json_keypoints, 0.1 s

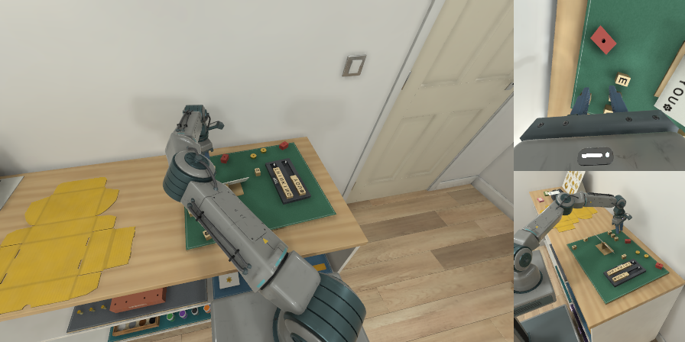R 734 212 71, 11 2 -99, -91 -39 -11, 36. Base. Camera 2 134 719, 68 -14 -72, -20 -98 0
{"arm": {"points": [721.4, 210.3, 189.8, 759.8, 223.2, 73.4, 708.8, 201.3, 67.6]}, "base": [0.0, 0.0, 0.000]}

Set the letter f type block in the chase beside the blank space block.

{"arm": {"points": [736.0, 243.9, 184.0, 778.0, 254.1, 68.6, 724.6, 239.4, 61.4]}}
